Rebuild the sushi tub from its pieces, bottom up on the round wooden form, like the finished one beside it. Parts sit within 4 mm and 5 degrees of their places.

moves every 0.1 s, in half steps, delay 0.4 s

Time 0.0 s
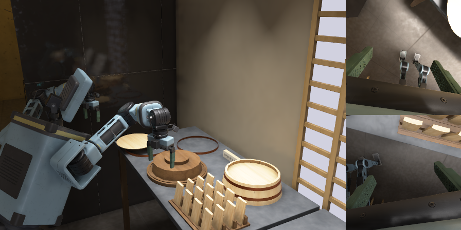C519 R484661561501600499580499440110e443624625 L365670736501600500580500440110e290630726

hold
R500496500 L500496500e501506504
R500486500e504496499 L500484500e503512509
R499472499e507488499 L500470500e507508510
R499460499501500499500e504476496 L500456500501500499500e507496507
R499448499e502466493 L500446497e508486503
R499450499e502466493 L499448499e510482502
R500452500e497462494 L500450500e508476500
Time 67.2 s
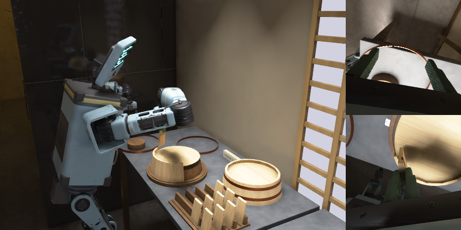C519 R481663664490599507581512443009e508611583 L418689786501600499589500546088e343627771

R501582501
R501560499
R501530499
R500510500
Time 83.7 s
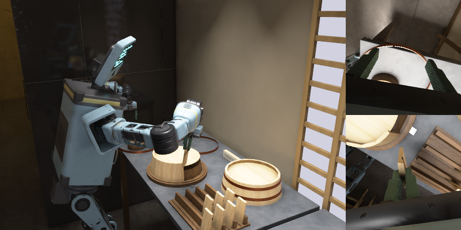C519 R512662601486599506591515461009e491616528 L418690786501600499589500546088e343627771

R481502631500550500500e530474615
R483502633501550499500e521476621
R484500631501550499500e511478622
R483504630500550500500e503482625
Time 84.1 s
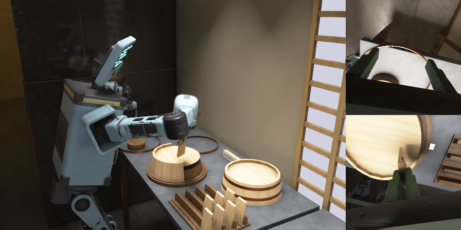C519 R509662629490599509571514431009e502610548 L418689786501600499589500546088e343627771

R484506628499548499500
R486518621499546499500
R488542600501538499500
R493572571501528499500
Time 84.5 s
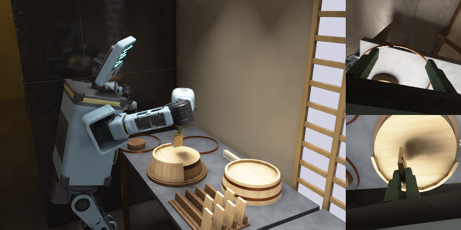C519 R504662657494599511541513410009e507605574 L418690786500600499589500546088e343627771

R499590537501516499500e496538542
R503594514e501540521
R501580501
R501562499
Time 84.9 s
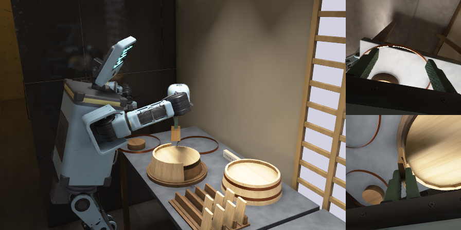C519 R501667682498599511510511401009e504605599 L418690787501600499589500546088e343627771

R501532499
hold
hold
hold
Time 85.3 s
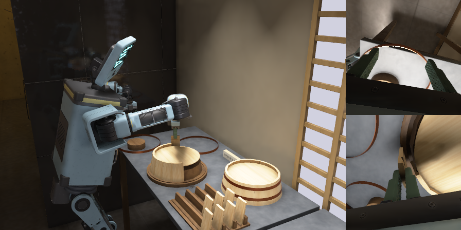C519 R500685687499599512503512401009e504614606 L418690786500600499589500546088e343627771

R500504492
R502506484
R502508482
R500510483
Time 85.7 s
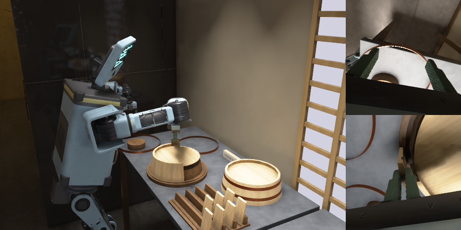C519 R500689687500599512504512401009e504616606 L418689786501600499589500546088e343627771

R500512489
R500512494
R500510494506500500500
R500506494508500500500
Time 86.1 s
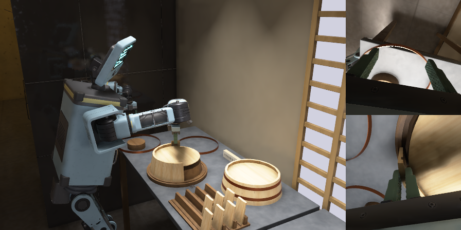C519 R501691684500599512504512401009e505616604 L418689786501600499589500546088e343627771

R500502494
hold
hold
R500500500500500500511
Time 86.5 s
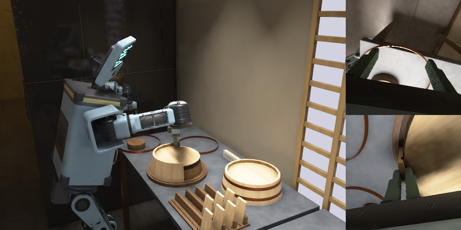C519 R501693683500599515504515401009e506618601 L418690787501600499589500546088e343627771

hold
hold
hold
R500496500
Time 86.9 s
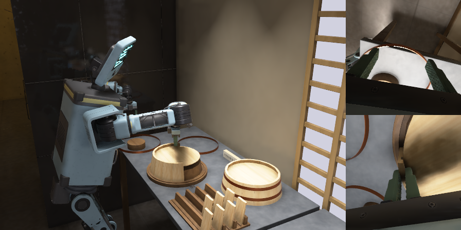C519 R501693682500599516504516401011e507618599 L418690787501600499589500546088e343627771

R502474496
R502450484500498500500e500466480
R508448454500484500500e505466448
R519462418500468500500e509480414
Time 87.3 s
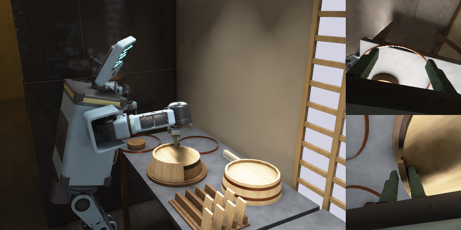C519 R501693682500599516504516401020e507618599 L418690786501600499589500546088e343627771

R527482392500458500500e510496388
R531496379500450500503e504508380
R530508372499446501500e496516380
R531504373500446500500e484514379
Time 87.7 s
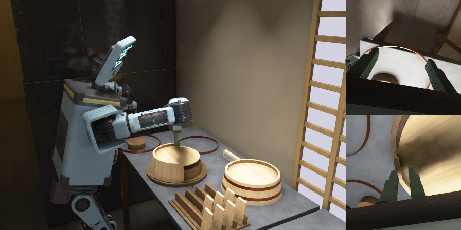C519 R502684675499599516512516402020e507613594 L418690787501600499589500546088e343627771

R531506373500448500500e476514388
R531508371499446501500e470518393
R533506372499446501500e464516402
R533508372500446500503e460516409
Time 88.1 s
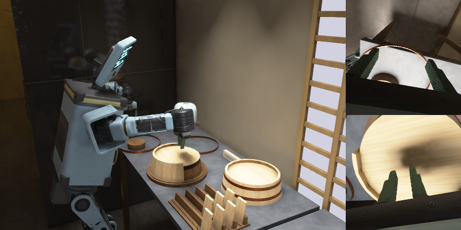C519 R508683649493599515546517413023e508614569 L418689786501600499589500546088e343627771

R533504372500446500500e455514416
R531508373497446500500e456514428
R533504375499446499500
R533506372500446500500
